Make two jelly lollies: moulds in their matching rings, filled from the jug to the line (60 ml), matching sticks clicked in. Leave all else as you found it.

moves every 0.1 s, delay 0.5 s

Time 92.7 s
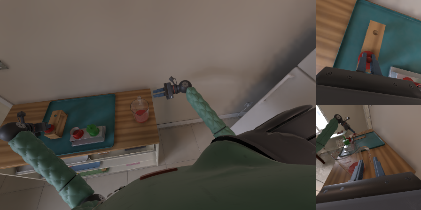C555 R492672394404525491491501600028e608671290 L331684338487584553597500523012e430683236

L505460498500502500500e486496510
L512462496500504500500e490497509
L526469495500507500500e500499503
L539478494500510500500e508502496
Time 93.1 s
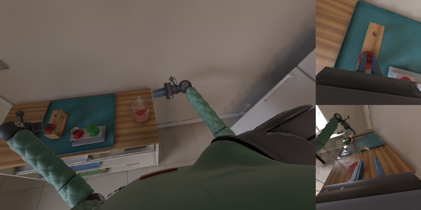C555 R492672394404525491491501600028e608671290 L331679338487584553597500523012e429682238

L549485492500513500500e515504491
L553491490500514499500e518505487
L550495491500514499500e517504486
L548500492500514499500e517504485
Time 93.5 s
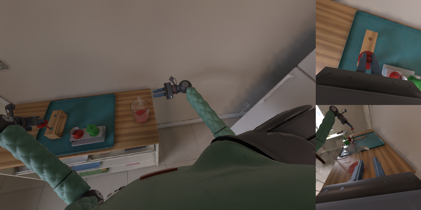C555 R492672394404525491491501600028e608671290 L335663337489584554598501519012e426681240

L542503493500513499500e516504486
L537504493500511499500e515503487
L525503494500506499500e511502491
L516502497500503500500
